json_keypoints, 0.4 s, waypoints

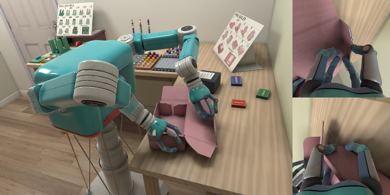R 441 -108 36, 73 11 -68, -67 34 -66, 32, tips 0 -23 123, 22 0 123, 0 23 123, -22 0 123. L 527 48 76, 49 -20 -85, 60 78 16, 32, tips 0 32 123, 13 0 122, 0 -14 123, -12 0 121. Base. Camera 647 -653 609, -42 74 -52, 90 43 -11
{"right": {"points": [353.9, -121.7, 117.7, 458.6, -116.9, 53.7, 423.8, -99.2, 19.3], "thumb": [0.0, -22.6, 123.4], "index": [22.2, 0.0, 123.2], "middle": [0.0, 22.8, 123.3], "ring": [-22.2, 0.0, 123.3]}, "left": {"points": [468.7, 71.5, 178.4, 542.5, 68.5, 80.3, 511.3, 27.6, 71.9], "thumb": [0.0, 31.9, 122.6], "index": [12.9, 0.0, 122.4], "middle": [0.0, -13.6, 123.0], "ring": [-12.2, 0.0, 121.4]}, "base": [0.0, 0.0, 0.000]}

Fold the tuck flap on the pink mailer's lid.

{"right": {"points": [354.3, -120.5, 100.3, 457.7, -116.8, 36.7, 434.1, -103.4, 10.4], "index": [22.0, 0.0, 123.5], "middle": [0.0, 12.8, 120.2], "ring": [-22.0, 0.0, 123.6]}, "left": {"points": [499.5, 81.0, 264.5, 576.7, 98.1, 160.1, 513.3, 15.2, 152.1], "thumb": [0.0, 52.5, 122.3], "index": [45.9, 0.0, 123.5], "middle": [0.0, -45.7, 123.0], "ring": [-54.8, 0.0, 121.3]}, "base": [0.2, 0.0, 0.000]}
